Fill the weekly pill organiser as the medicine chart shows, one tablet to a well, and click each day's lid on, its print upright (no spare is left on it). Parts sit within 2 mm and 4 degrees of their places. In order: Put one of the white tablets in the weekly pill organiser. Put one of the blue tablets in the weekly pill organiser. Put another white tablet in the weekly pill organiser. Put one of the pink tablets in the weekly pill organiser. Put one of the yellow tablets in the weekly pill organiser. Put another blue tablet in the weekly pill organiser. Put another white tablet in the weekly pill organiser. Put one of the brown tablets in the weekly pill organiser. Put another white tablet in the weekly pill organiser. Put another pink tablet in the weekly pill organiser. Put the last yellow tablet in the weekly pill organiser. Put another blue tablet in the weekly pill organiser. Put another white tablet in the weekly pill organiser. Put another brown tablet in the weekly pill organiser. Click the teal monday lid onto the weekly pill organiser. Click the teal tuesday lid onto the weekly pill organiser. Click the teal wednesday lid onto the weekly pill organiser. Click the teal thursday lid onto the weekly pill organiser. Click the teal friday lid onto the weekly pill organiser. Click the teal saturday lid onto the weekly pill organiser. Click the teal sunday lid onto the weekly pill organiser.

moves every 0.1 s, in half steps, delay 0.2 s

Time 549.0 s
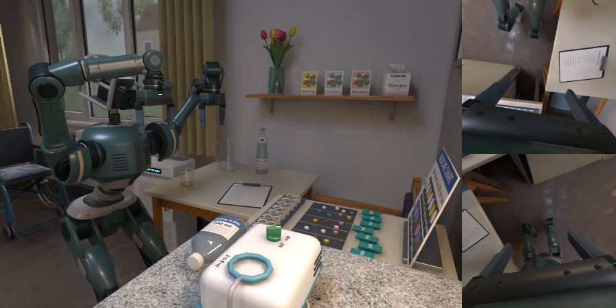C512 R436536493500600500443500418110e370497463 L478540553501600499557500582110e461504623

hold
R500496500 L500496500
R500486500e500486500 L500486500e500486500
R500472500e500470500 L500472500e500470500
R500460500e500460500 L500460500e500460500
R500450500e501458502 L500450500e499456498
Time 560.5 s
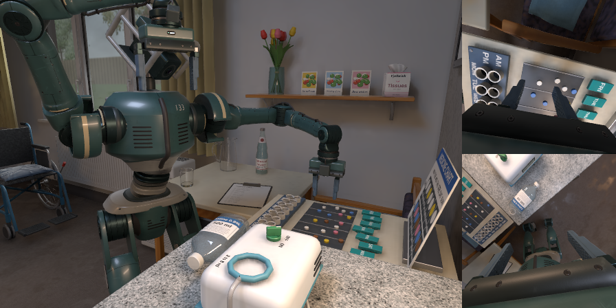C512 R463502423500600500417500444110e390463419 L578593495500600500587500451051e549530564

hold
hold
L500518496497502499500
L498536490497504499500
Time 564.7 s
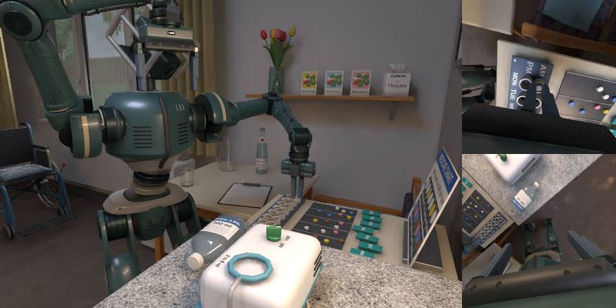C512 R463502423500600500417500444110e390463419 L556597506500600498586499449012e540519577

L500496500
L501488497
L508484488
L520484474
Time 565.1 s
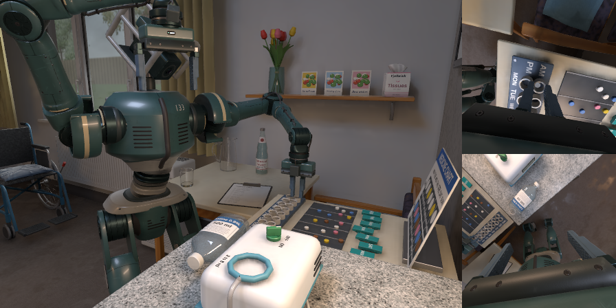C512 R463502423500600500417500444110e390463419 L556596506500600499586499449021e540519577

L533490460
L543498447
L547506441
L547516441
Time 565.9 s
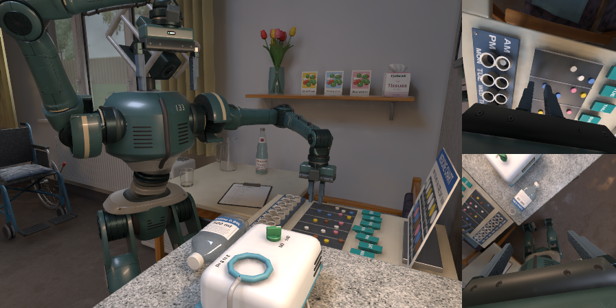C512 R463502423500600500417500443110e390463419 L570596489500600499586499449021e551532562

L502520499
L501514502
L500506500
L500502500
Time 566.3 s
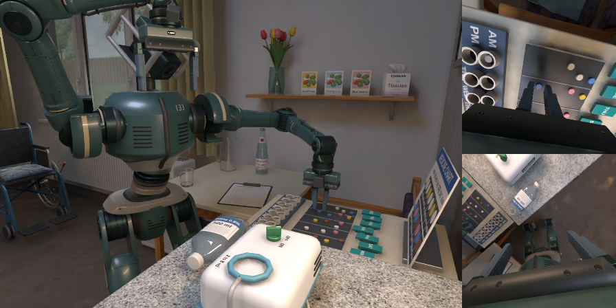C512 R463502423500600500417500443110e390463419 L572601486500600499586499449021e552535559

hold
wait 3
L500500500500500500479
hold
hold
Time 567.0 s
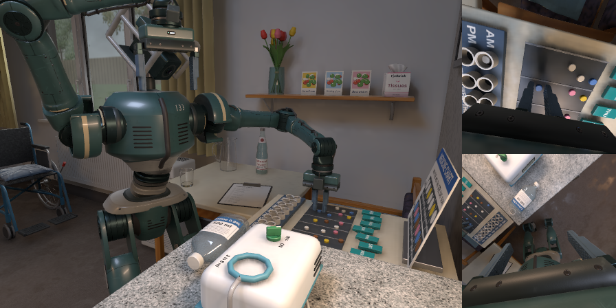C512 R463502423500600500417500444110e390463419 L572602486501600498586499449021e552535559

hold
L498488501
L496468502
L489456511
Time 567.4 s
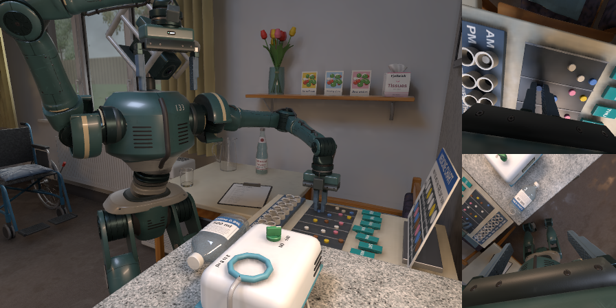C512 R463502423500600500417500444110e390463419 L572601486501600498586499449012e552535559

L475462528
L456474545
L441488562
L435498568e455450562
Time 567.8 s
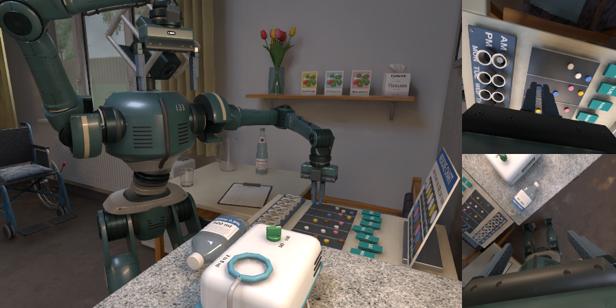C512 R463502423500600500417500444110e390463419 L568594491501600498586498449012e549529566

L435506568e450456558
L447508555
L462510540
L479512522
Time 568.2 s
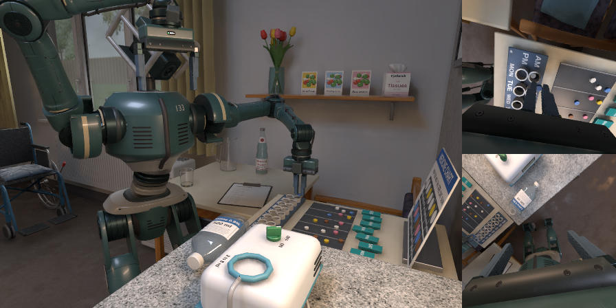C512 R463502423500600500417500444110e390464419 L556594503501600498586498449012e541521576

L491514510
L499512503
hold
hold
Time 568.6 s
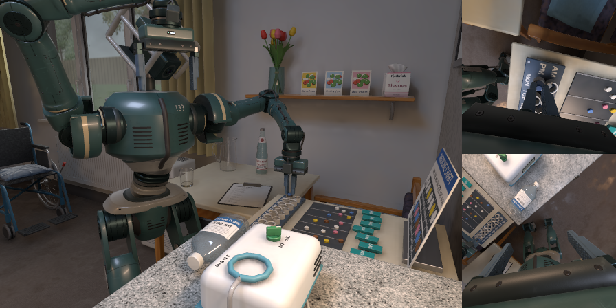C512 R463502423500600500417500444110e390464419 L550596509500600498586499449012e537517580

hold
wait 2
L500500500500500500510
L500500500500500500509
hold
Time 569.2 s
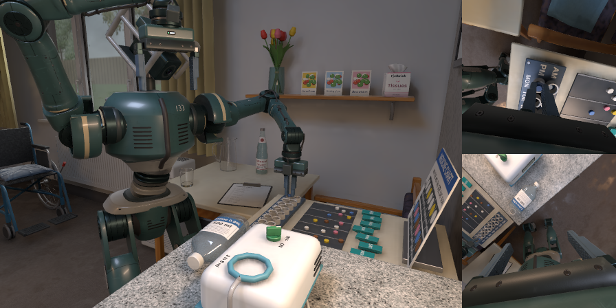C512 R463502423500600500417500443110e390464419 L550597509500600498586499449014e537517579

hold
L499496498
L500488496
L501484482
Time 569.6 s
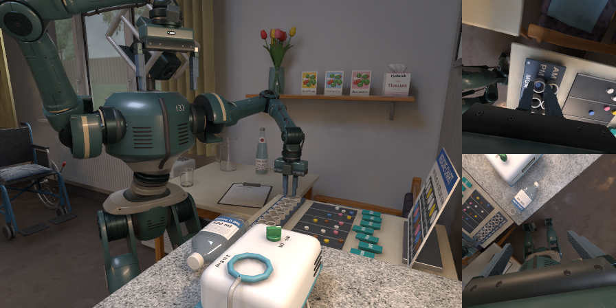C512 R463502423500600500417500444110e390464419 L550597509500600499586499449021e537517579

L503486460
L504492433
L505498413
L505502403
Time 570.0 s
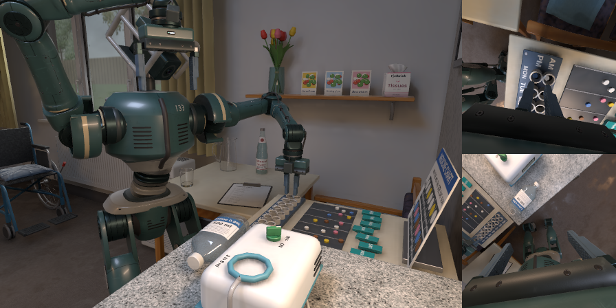C512 R463502423500600500417500444110e390464419 L551594501501600499586499449021e542522574

L508502399
L507502397
L505502398e535548403
L505506403
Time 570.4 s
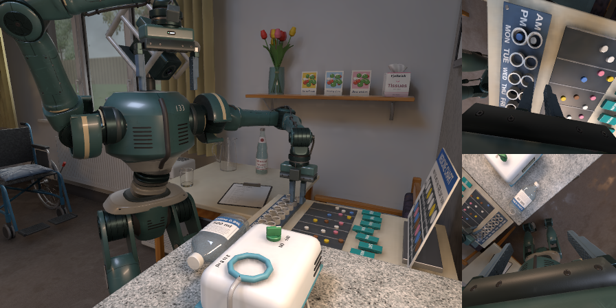C512 R463502423500600500417500444110e390464419 L552593482500600499586499449021e551533561

L505514404
L504522420
L503524445497500499500
L503522471
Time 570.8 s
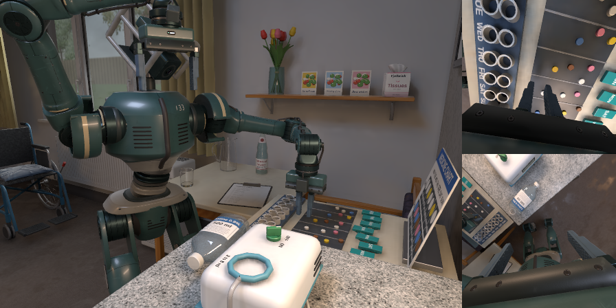C512 R463502423500600500417500444110e390463419 L553595461500600499586499449021e557543539

L502524488
L502520499
L499514503
L498506501
